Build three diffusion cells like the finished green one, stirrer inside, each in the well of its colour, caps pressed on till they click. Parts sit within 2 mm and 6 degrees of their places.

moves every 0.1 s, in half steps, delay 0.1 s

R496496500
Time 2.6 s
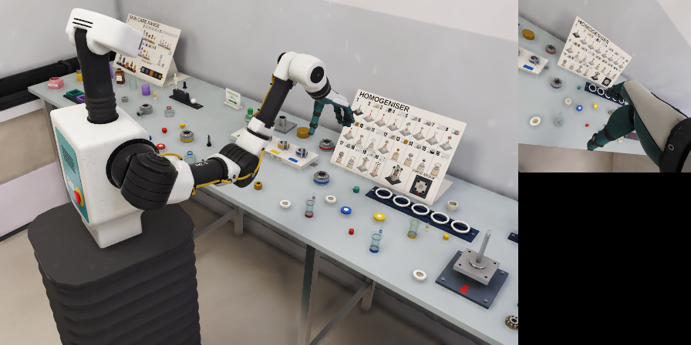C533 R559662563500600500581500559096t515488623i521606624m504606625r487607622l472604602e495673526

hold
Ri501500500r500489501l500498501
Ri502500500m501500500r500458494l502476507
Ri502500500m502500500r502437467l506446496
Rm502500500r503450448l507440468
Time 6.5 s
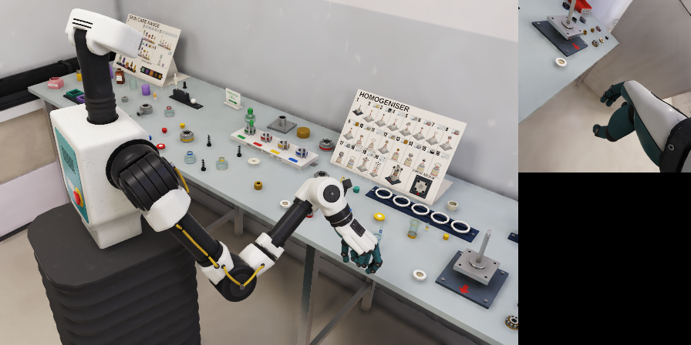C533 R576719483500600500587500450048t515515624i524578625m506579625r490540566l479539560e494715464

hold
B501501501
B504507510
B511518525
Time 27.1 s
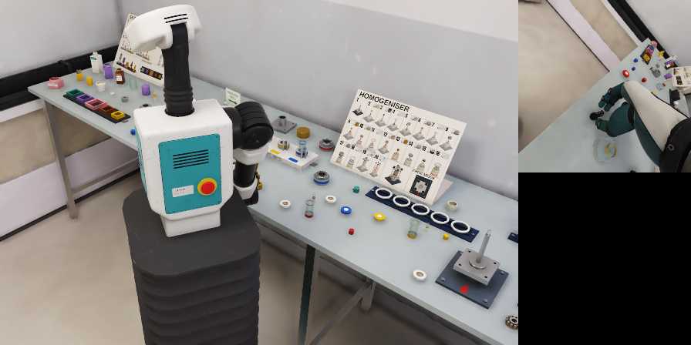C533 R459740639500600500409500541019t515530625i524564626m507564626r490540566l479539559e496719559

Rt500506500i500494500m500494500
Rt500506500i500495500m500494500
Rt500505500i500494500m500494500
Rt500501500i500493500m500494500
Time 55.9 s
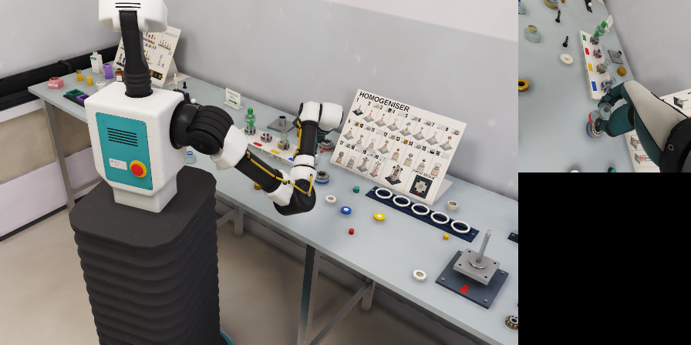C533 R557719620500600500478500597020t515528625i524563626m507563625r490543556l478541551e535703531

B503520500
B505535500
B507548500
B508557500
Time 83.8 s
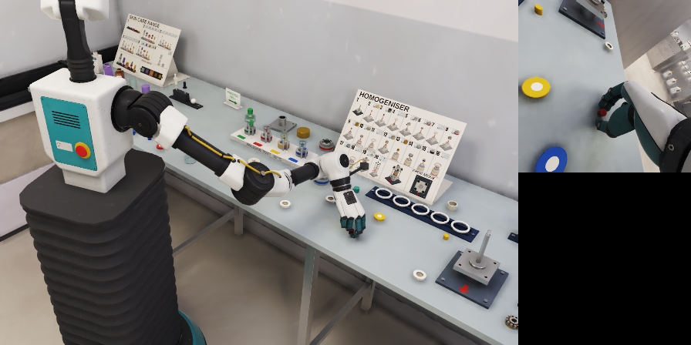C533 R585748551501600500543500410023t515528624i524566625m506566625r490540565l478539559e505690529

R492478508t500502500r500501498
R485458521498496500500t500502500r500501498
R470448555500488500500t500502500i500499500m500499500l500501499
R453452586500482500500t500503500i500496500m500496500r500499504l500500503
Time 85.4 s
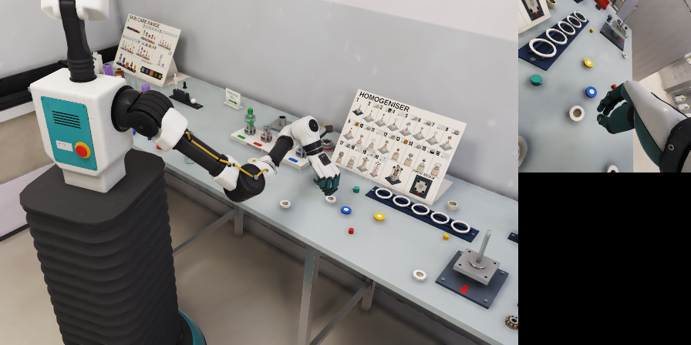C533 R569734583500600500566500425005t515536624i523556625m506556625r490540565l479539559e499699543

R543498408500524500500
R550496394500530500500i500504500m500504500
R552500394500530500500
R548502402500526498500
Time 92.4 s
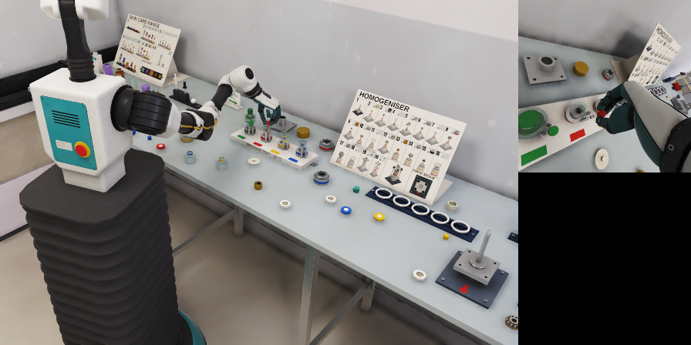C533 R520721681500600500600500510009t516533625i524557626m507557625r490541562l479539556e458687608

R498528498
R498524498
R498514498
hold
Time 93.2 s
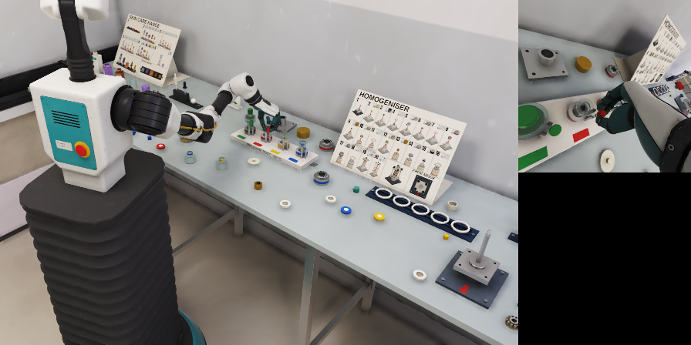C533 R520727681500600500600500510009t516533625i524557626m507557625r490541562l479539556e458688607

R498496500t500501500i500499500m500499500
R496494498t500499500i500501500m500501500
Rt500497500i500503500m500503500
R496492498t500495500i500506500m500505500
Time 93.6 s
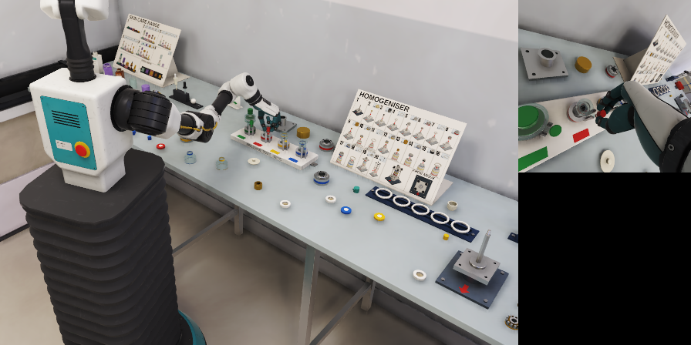C533 R520727681500600500600500510011t516532625i524558626m507558625r490541562l479539556e458688607

R498486500i500508500m500507500r500500502l500500502
R498478500t500499499i500505499m500504500
R498472500r500500502
R498474500r500500502l500500502
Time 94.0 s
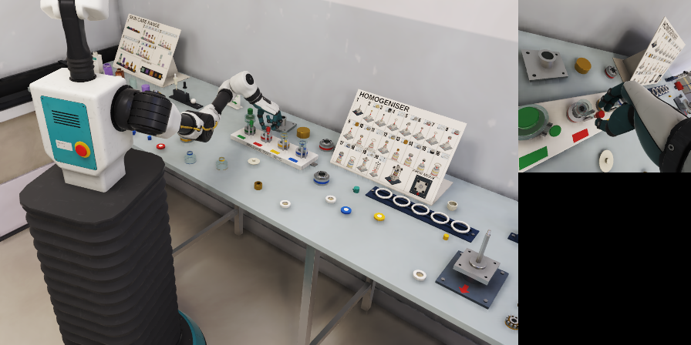C533 R521725681500600500600500510021t515528625i524565625m507564625r490540564l478539558e458688608

R496480500
Rl501500501
Rr500500501
R498498498
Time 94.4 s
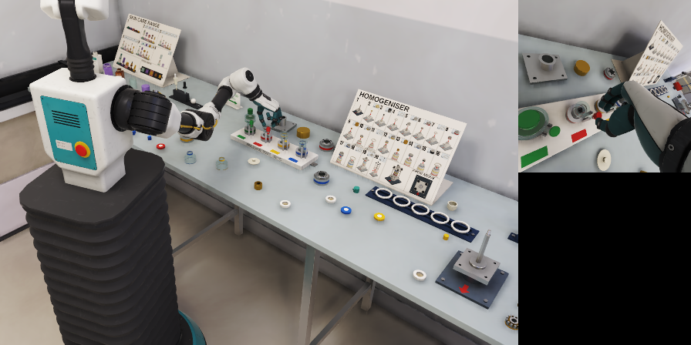C533 R520723682500600500600500510021t516529624i524565625m507564625r490540566l479539559e458687608

hold
Rt499504500i500497500m500495500
hold
Ri500497500m500495500
Rt500503500i500497500m500495500
Rt500503500i500497500m500495500
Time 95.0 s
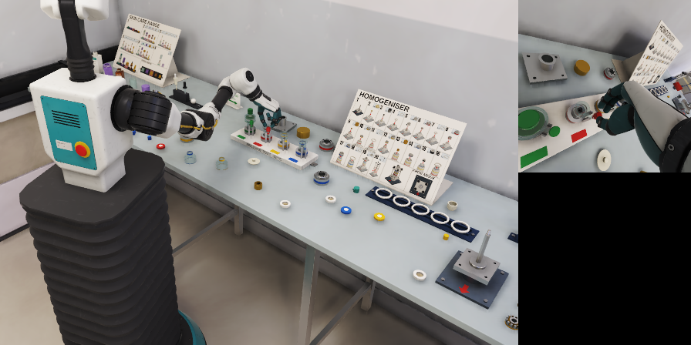C533 R520723682500600500600500510013t515533624i524562625m507560625r490540566l479539559e458687608

Rt500503500i500496500m500495500
Rt500503500i500496500m500495500
Rt500503500i500496500m500495500
Rt500504501i499496501
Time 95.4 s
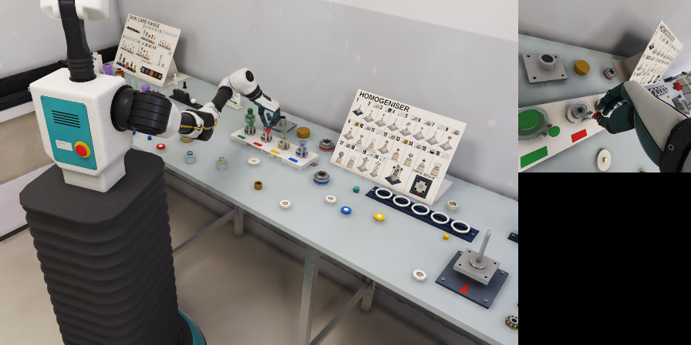C533 R520723682500600500600500510005t515536624i524558625m507553625r490540566l479539559e458687608

Rt500504500i499496500
R498498498t500505500i500495500
R498504498t500504499i500497499m499499499
R498510496t501508498i499496499m499496498r500500498l500500498
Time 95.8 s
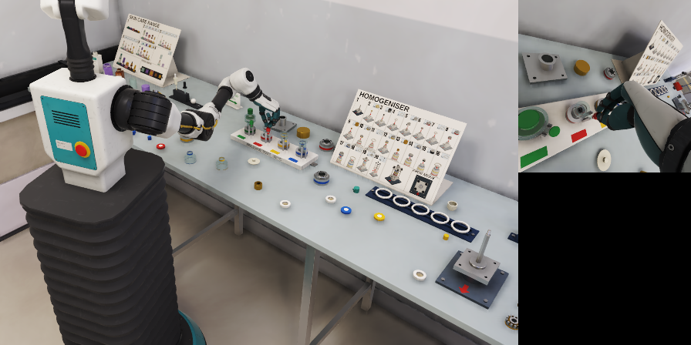C533 R521723682500600500600500510000t515540625i524553626m507551626r490540566l479539559e458687608

R498512494t501509497r500500497l500500497
R498510494t500504498i500499499m500498499
R496510494t501507498i499497499m500494499r500500497l500500498
R496514496r500500497l500500498
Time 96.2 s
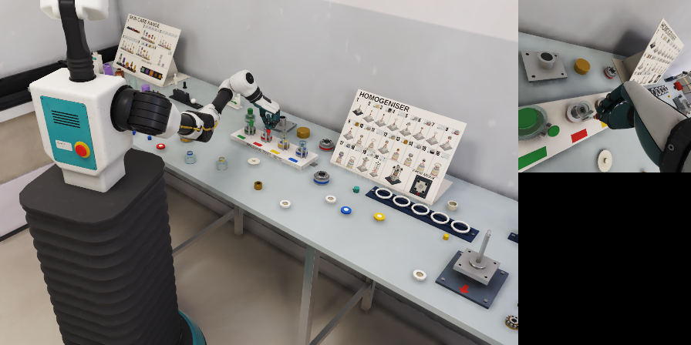C533 R521725681500600501600500510000t515542624i523551625m506550625r490540563l479539557e458688607

R496516498l500501498
R496518498i500498499r499501498l500501498
Rt500508497l500501498
R496514498r500501498
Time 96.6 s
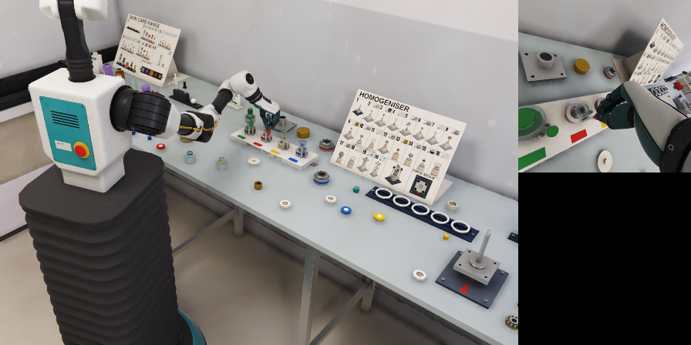C533 R521725681501600501600499510000t515540625i523550625m507547625r490541560l479540555e459688607

R496506498
R494496500r500501499
R494486502
R494480504m499500499
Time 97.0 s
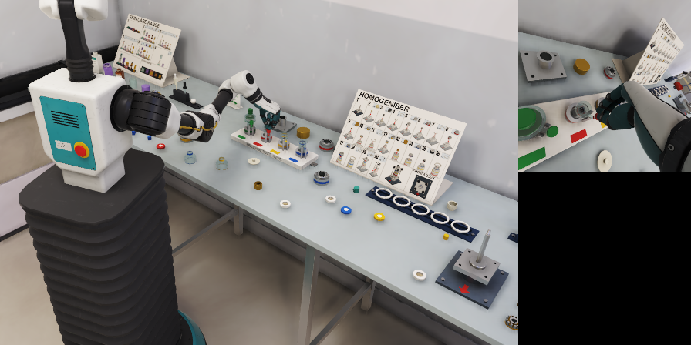C533 R521725681500600500600500510000t516541624i524550625m507547625r490542558l478541553e459688608

Rt500508497m499499498
Rt500509497i499497499
Rm500497498r500501499l500501499
Rm500497498r500501498l500501498
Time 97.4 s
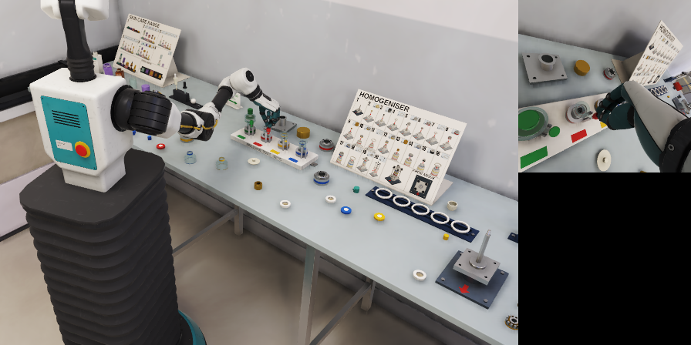C533 R521723682500600500600500510000t515542624i524551625m506549625r490542558l478541553e458687608

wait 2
Rt500503499i500499499m500499499l501500500
R498496498r500499502l501499502
Ri500499500
Rr500499503l500499502
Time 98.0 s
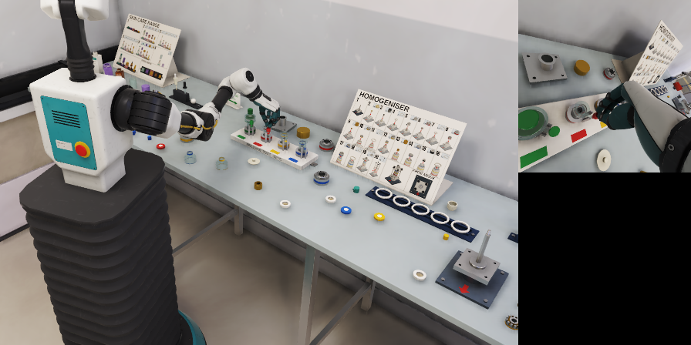C533 R521723681500600500600500510000t515542624i524551625m506550625r490542558l479541552e458687608

Rl500499502
hold
R498492496
R500474488t500497500i500505500m500505500r500499502l501500501
R503456472t500485501i501515501m500515501r500500502l500500503
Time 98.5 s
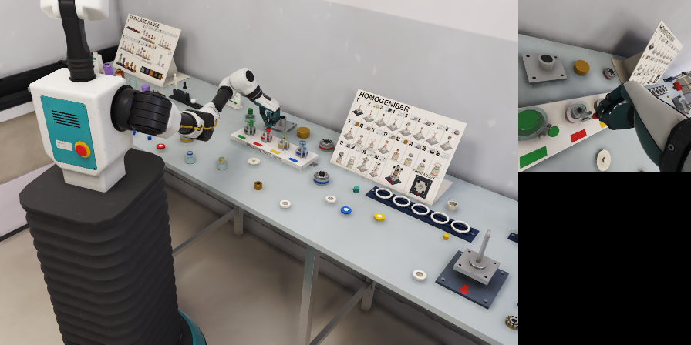C533 R521722681500600500600500510000t515542624i524551625m506550625r490541560l478540555e458687608

R510458438t500479501i501525501m501520501r500500502l500500503
R519476405t500479500i499516500m500520500r500500502l500500503
R531500373i499511499m500513500r500500502
R541514359r500500502
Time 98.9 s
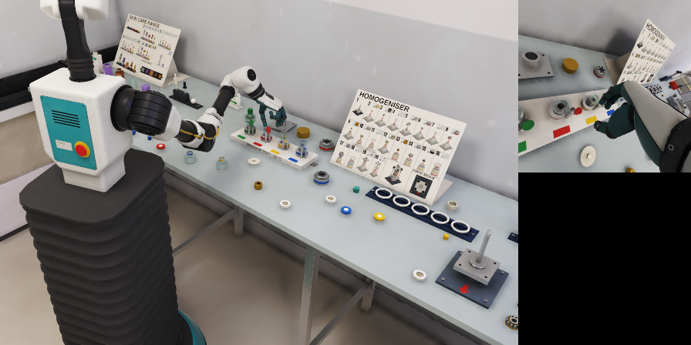C533 R523717669500600501600500510037t515521625i524573626m507572625r490541563l478540558e460694602

R549526354r500500502l500500501
R557528354
R565528358r500499501
R573528361r500499501l501499500
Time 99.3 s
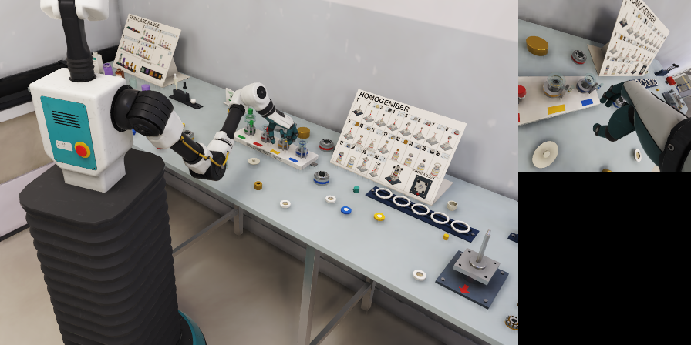C533 R533722642500600501600500510045t515517624i524577625m507576625r490541565l478540559e469709581

R581528365
R587528369
R595528375
R598528381
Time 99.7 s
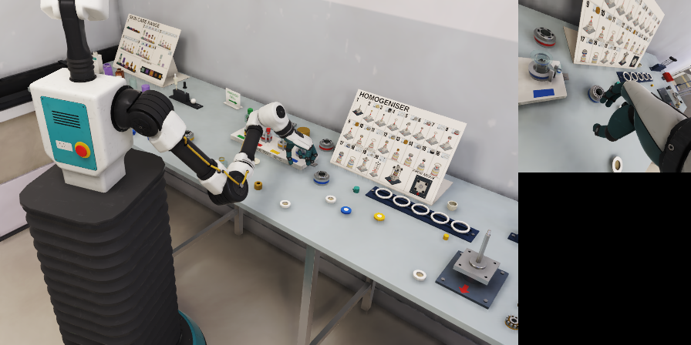C533 R549728616500600500600500510045t515517624i524577625m507576625r490540566l479539559e487709550

R602528392
R597528405
R579530427500502500500
R556532450
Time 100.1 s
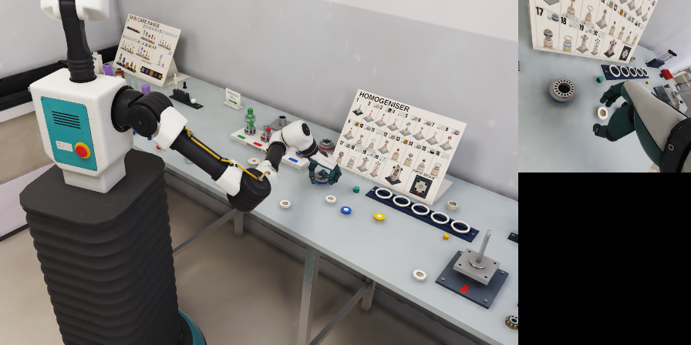C533 R568734597500600500600500510045t515517624i524577625m507576625r490540566l479539559e502692524

R529524475
hold
hold
hold
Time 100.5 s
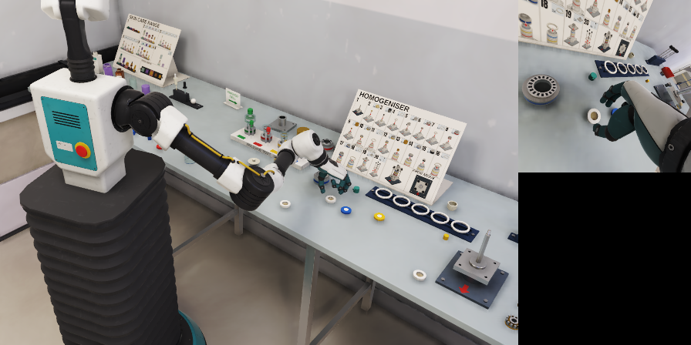C533 R574739592500600500600500509045t515517624i524577625m507576625r490540566l479539559e504688521

hold
hold
hold
R498496502
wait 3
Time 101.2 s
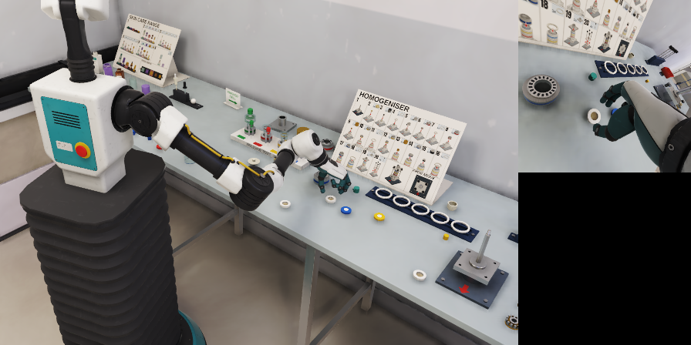C533 R574738592500600500600500509045t515517624i524577625m507576625r490540566l479539559e504688521

R498508500
R498520502
R496534502
R496540502
R496534502
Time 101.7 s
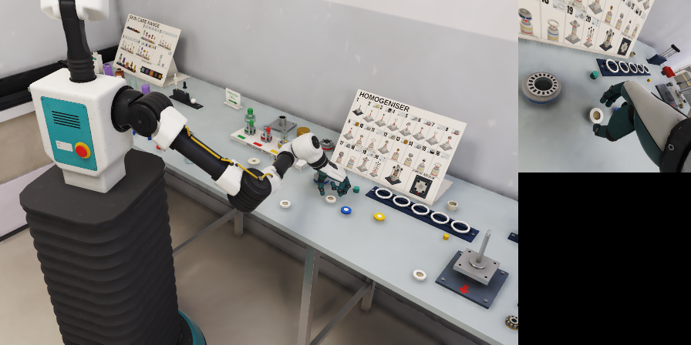C533 R574742592500600500600500509045t515517624i524577625m507576625r490540566l479539559e502691522

R498526500
R498512500
hold
hold
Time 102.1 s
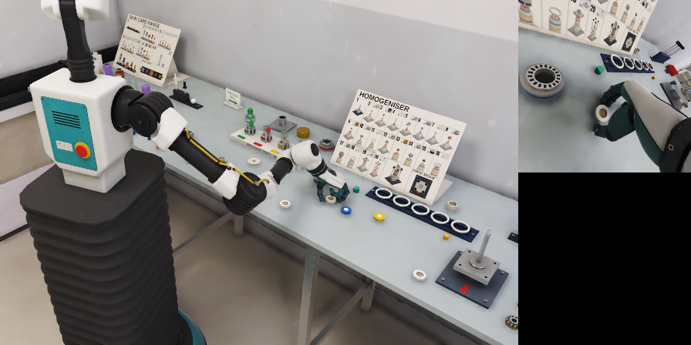C533 R574748592500600500600500509045t515517624i524576625m507576625r490540566l479539559e500696525

hold
Rt500505500i500495500m500495500
hold
Ri500495500m500495500
Rt500504500i500495500m500495500
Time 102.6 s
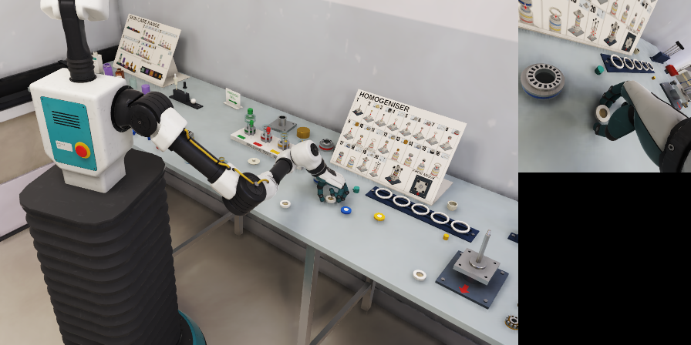C533 R574748593500600500600500509038t515520624i524573625m506573625r490540566l479539559e499696525

Rt500504500i500495500m500495500
Rt500504500i500495500m500495500
Rt499500500i500495500m499500500
Rt500502500i500499500m500499500
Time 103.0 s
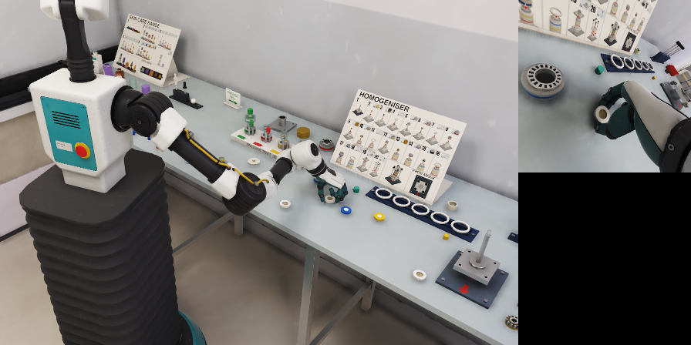C533 R574748593500600500600500509032t515521625i524568626m506568626r490540566l479539559e499696525

Rt500505499i499499499m500498499r500500498l500501499
Rl500501498
R494488502i500498499r500500497
R490468508500498500500l500500498
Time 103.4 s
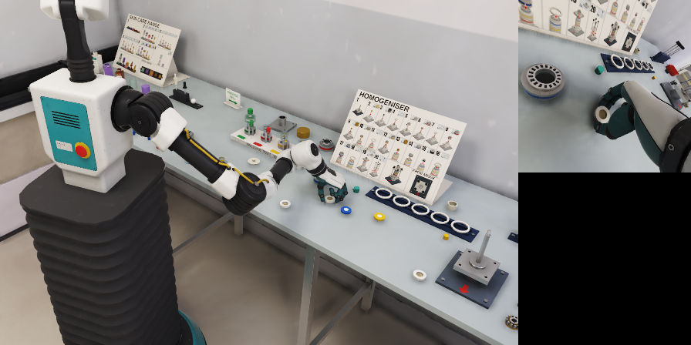C533 R574748592500600500600500509031t515522624i523567625m506568625r490540564l479540558e500696525

R471450525500496500500
R446444550500492500500r500501498
R421448575500490500500
R409450593500486500500
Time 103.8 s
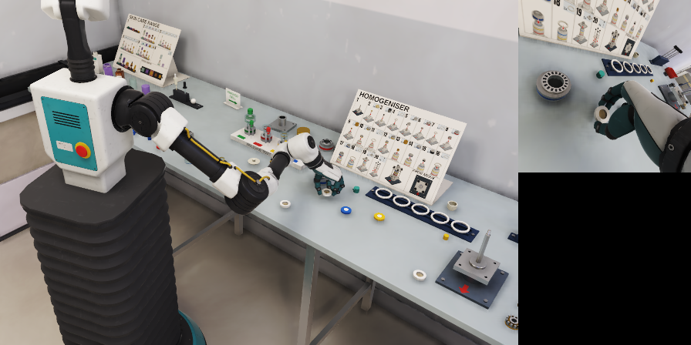C533 R567740598500600500599500513031t515522624i524567625m506568625r490541562l479540556e499696526

R406454601500484500500
R408456607500482500500
R414458609500480500500
R418456613500480500500
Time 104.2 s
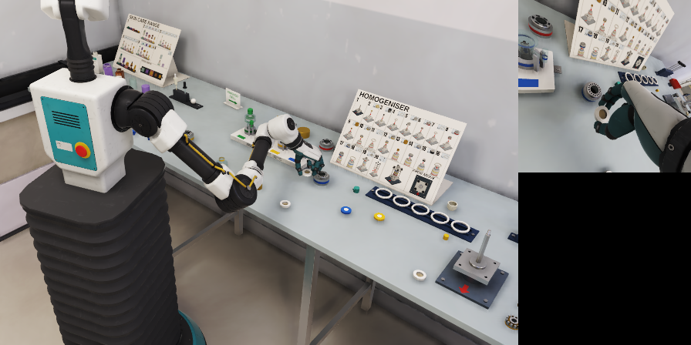C533 R552733615500600501598500521031t515522624i524567625m506568625r490541561l479540556e491706540

R422456615500478500500
R428456617500478500500
R434456618500478500500
R438456622500478500500
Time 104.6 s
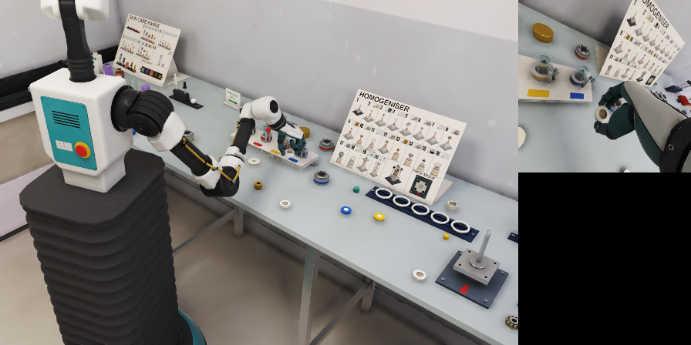C533 R538725637500600500594500535031t515522624i524567625m506568625r490541561l479540556e478711565

R442456624500478500500
R445456628500480500500
R451456628500482500500
R455460632502482498500
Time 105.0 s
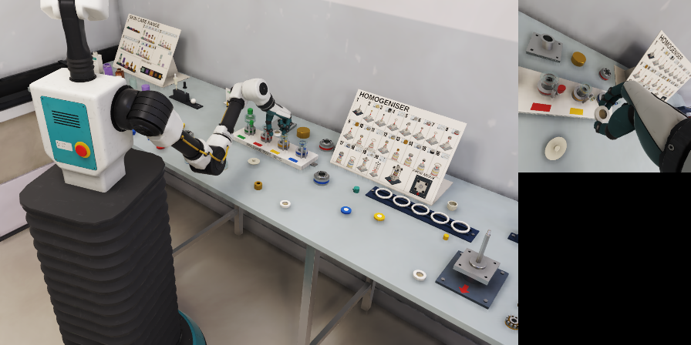C533 R527718660500600500588501547031t515522624i524567625m506568625r490541561l479540556e467705588

R463476625502484498500
R470506611502488500500
R479530581502492500500
R486546546
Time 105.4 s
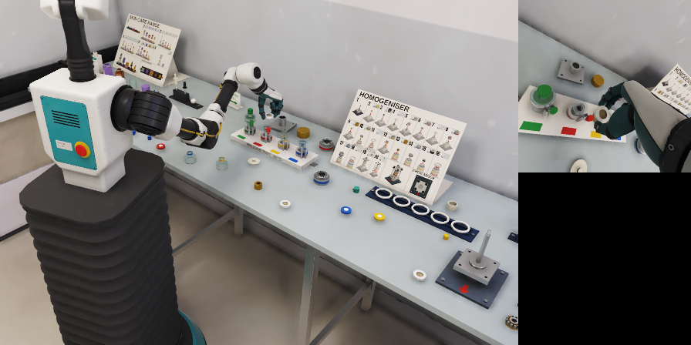C533 R520713684500600499583500556031t515522624i524567625m506568625r490541561l479540556e462690605

R495538516
R500522502
Rt501505499i499498500m500497499l500500499
hold
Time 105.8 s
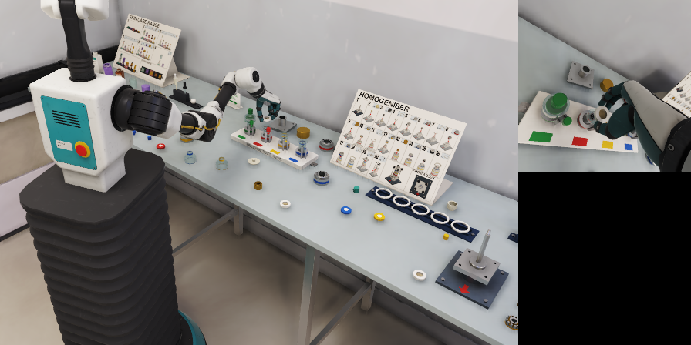C533 R519721691500600500582500558031t515522624i524567625m506568625r490541561l479540556e461687607

hold
hold
hold
R498496496
hold
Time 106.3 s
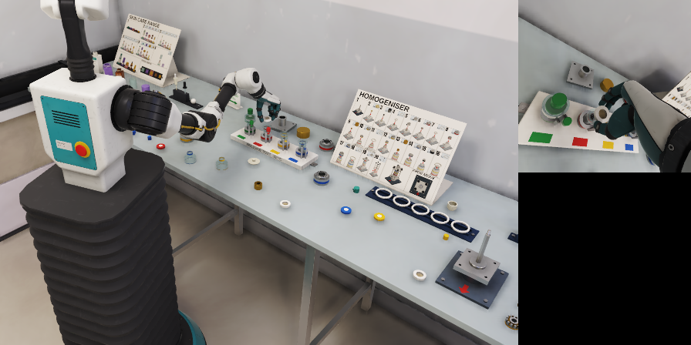C533 R519721691500600500582500558030t516522624i524567625m506568625r490541561l478540555e461688607

hold
hold
R496504500
R498514502
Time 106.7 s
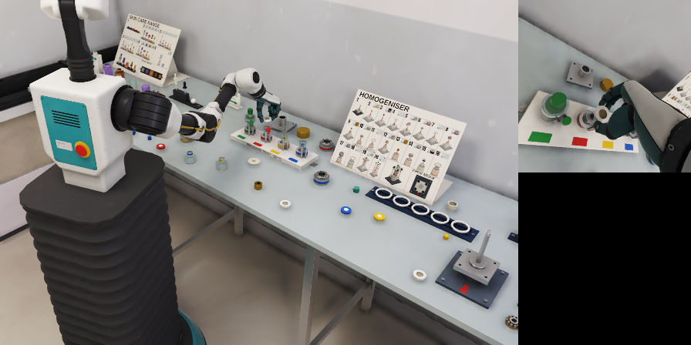C533 R519721690500600500582500558030t516522624i524567625m506568625r490541561l478540555e461688607

R496524502
R498528502
R496528500
R498522498
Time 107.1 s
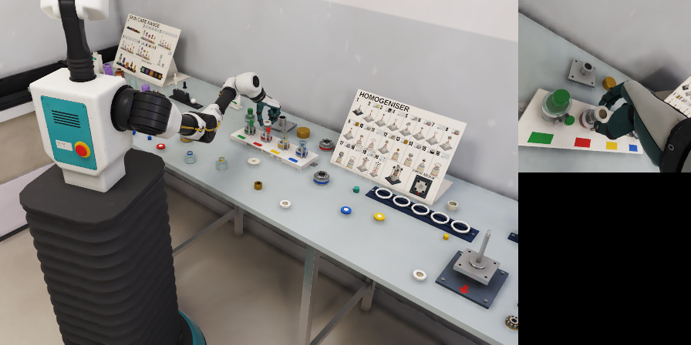C533 R519726691500600500582500558030t516522624i524567625m506568625r490541561l478540555e461688607

R496510498
hold
R496498498
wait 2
Rt500502500i500499500m500499500
R498496498t500499500i500499500m500500501
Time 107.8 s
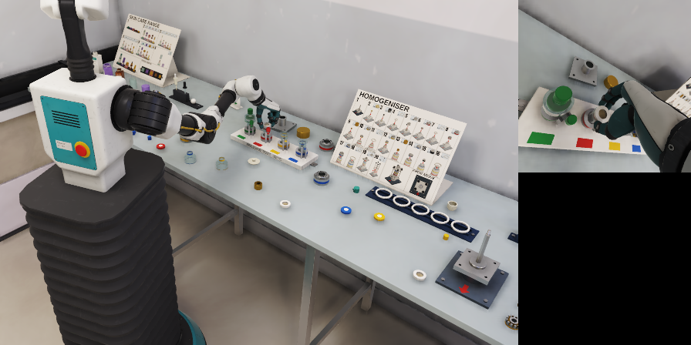C533 R519728691500600501582500558030t516522624i524567625m506567625r490541561l478540555e460689606

Rt500498500i500502500m500502500
R498492498t500496500i500504500m500504500
R498474498500496500500t500494500i500509500m500508500r500500501l500500501
R498452494500492500500t500497500m500507500r500500502l500500502
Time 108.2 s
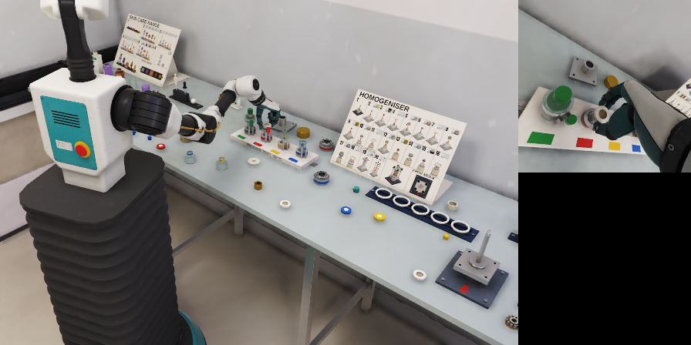C533 R519728691500600500582500558035t516520624i524569626m506570625r490541561l478540555e460689606

R501434474500480500500t499499500i500504500r500499503
R506434446500468500500r500499503l500500502
R511456418500454500500
R514480402500446500500r500500502l500500502
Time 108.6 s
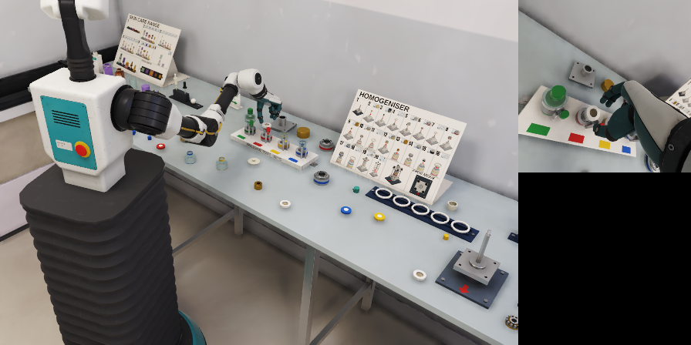C533 R520718685500600500572500569045t515517624i524576626m506576625r491540565l478539558e464695600

R514502396500438500500
R514510398500436500500l501500501
R512516402500434500500
R511516404498434500500
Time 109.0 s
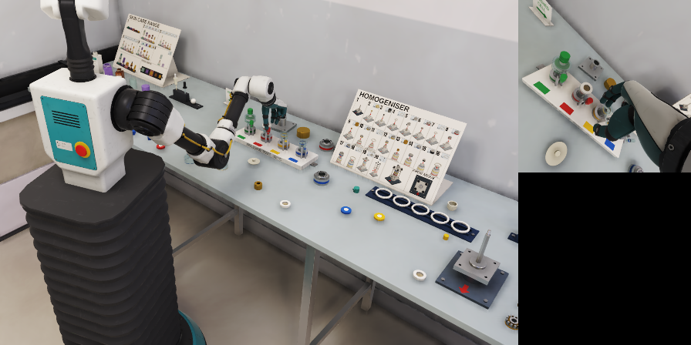C533 R522718669500600501545499589045t515517624i524576626m506576625r491540566l478539559e473703586

R509514408498432500500
R509514410500432502500
R511514410500432502500
R511514410500432502500
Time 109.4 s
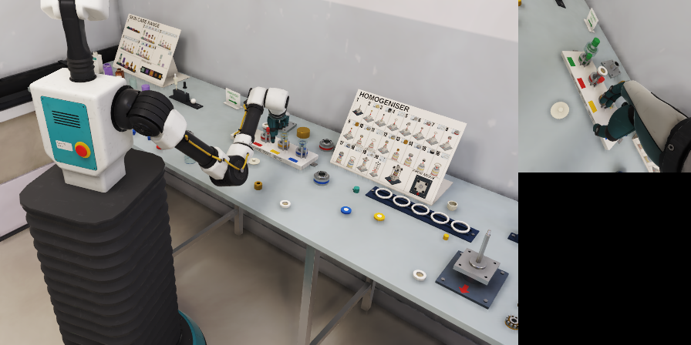C533 R525722649501600500498500600045t515517624i524576626m506577625r491540566l479539560e492703559

R511512412500432502500
R511514410500430502500
R513514410500430502500
R513514408500432502500
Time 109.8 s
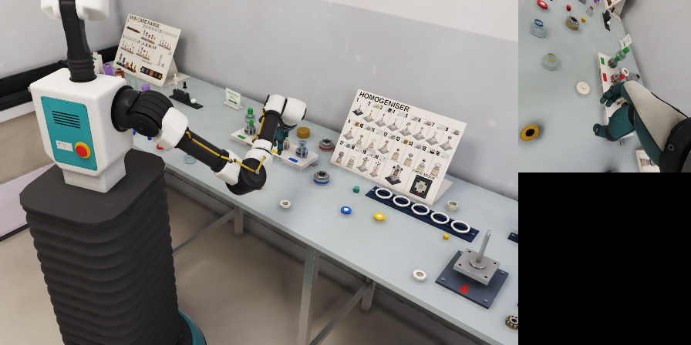C533 R527725635501600500460500592045t515517624i524576626m506576625r491540566l479539560e501696547

R513514408500434502500
R513516406500434502500
R513516404500434502500
R514516402500436500500
